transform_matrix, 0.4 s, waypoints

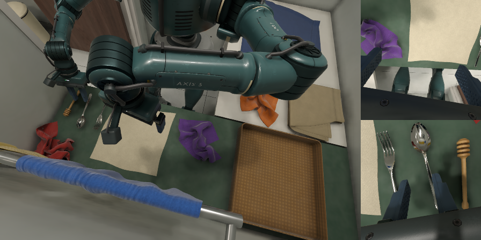R 428 -276 874, 36 11 -93, 30 -95 1, 33. L 472 93 1127, 0 0 -100, 0 -100 0, 110. Base. Camera 577 235 1530, -34 -11 -93, -41 91 5
right matrix: 0.882 0.304 0.361 0.428 0.284 -0.953 0.110 -0.276 0.377 0.005 -0.926 0.874; gripper: 0.033
left matrix: 1.000 0.000 0.000 0.472 0.000 -1.000 0.000 0.093 0.000 0.000 -1.000 1.127; gripper: 0.110
base: 0.000 0.000 0.000

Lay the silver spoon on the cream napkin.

right matrix: 0.868 0.348 0.354 0.455 0.319 -0.938 0.139 -0.286 0.380 -0.007 -0.925 0.814
